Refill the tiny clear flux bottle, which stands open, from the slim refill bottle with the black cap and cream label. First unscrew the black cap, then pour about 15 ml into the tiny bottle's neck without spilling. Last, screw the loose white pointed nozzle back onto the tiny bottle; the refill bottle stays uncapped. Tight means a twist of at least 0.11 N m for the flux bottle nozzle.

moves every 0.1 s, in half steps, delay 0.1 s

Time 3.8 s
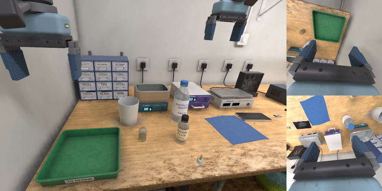C525 R572501382500600500401500484094e659464333 L455522319500600500401500484094e521405292

hold
L498500502500502500500
L495500510498508502500
L489502523498518504500
L482504537497532508500
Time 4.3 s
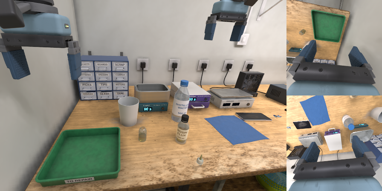C525 R572501382500600500401500484094e659464333 L454522321499600499401499489094e521406293

L475504552495544510500
L472504568491556515500
L469504582489566517500e495538522
L468502594487574521500e490542525
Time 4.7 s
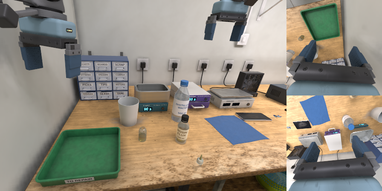C525 R572501382500600500401500484094e659464333 L449522334489599496404490527094e521412297

L467500602484582523500e494550526
L473500612480588525500e496556526
L480498622478590530500e496560526
L486494627476592532500e498562524
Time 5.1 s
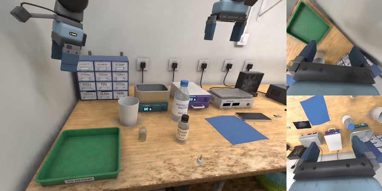C525 R572501382500600500401500484094e659464333 L442522358468595496442484580094e519423302

L497494629472594534500e497564522
L509492628470590536500e497566520
L520490623472586538500e499564518
L532490616472582538500e503562514
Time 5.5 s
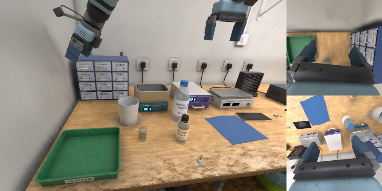C525 R572501382500600500401500484094e659464333 L442521386445583506511499599094e518437307

L539488608472574538500e503560510
L544488595474566536500e499554510
L546490581478556534500e498546506
L545490569484548529500
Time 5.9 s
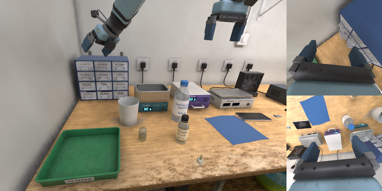C525 R572501382500600500401500484094e659464333 L451518409432569524557529577094e517450310

L540492553486538525500
L531494538489528519500
L522496525495518512500
L509498511498508506500
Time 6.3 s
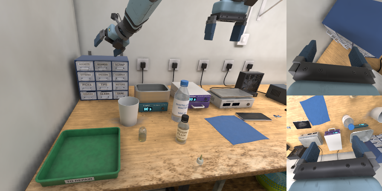C525 R572501382500600500401500484094e659464333 L459517419429560536568547557094e517458311

L502500502
hold
hold
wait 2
L498500502498504502500
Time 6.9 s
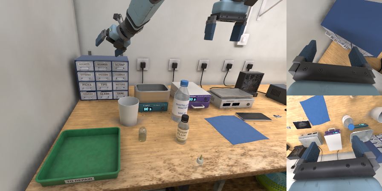C525 R572501382500600500401500484094e659464333 L460517420428559537568548555094e518459311

L496500506496508506500
L493500509495514512500
L489500511491520517500
L489500515489526521500
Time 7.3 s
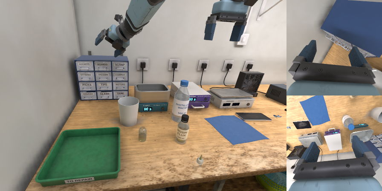C525 R572501382500600500401500484094e659464333 L459517422428556541569554548094e518460311

L487498519486532525500
L489498521482536531500
L491498523480542537500e512522499
L496500524477546542500e512530499
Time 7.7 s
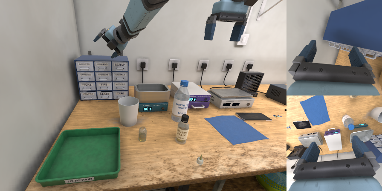C525 R572501382500600500401500484094e659464333 L456516426429546553564573522094e518462311

L500498528473550548500e510528495
L506498528470556554500e512530497
L514504525466558558500
L524506526466562562500
